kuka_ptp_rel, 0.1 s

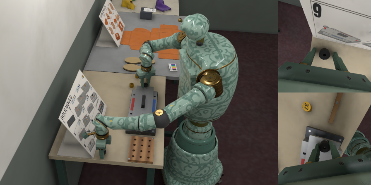R joints 60 40 -62 135 125 -143 -148, 341 -155 95, 0 0 -100, -95 -31 0, 31. L joints 83 30 -85 48 109 -93 35, 628 306 12, 0 0 -100, -21 -98 0, 55. Torso joints 287. Base. Camera 624 1417 1262, -12 -78 -61, -99 13 4

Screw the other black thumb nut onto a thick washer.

R: GRIP(0.0)
L: PTP_REL {A1 0.01, A2 0.03, A3 0.00, A4 0.05, A5 0.00, A6 -0.01, A7 0.02}
L: GRIP(55.8)
SET_base({forward -0.3, left 0.0, turn_left 0.02})
